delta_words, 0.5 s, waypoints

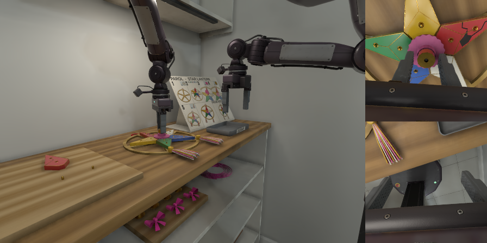R 202 91 714, 0 100 0, 80 0 60, 110. L -85 172 727, 0 100 0, -36 0 93, 38. Base. Camera 1085, 0 19 98, 100 1 0

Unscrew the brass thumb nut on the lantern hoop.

R right 0 tipaway 0 L near 1 cw 28 B500500500
